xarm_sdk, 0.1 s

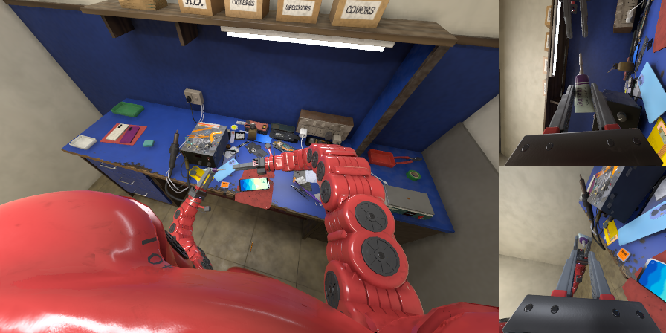R 564 202 189, -20 94 -29, 38 -20 -90, 22. L 535 322 148, 90 -24 38, 33 -22 -92, 32. Camera 155 21 804, 57 16 -81, 28 -96 0
right.set_servo_cartesian([564.1, 201.7, 189.0, -107.6, -18.7, 17.7])
right.set_gripper_position(229)
left.set_servo_cartesian([535.1, 322.4, 148.1, -67.7, -6.6, -107.5])
left.set_gripper_position(343)

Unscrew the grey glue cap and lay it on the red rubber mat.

right.set_servo_cartesian([563.2, 205.9, 186.7, -107.0, -12.1, 15.5])
left.set_servo_cartesian([534.9, 322.4, 148.1, -67.6, -6.6, -107.5])
left.set_gripper_position(317)
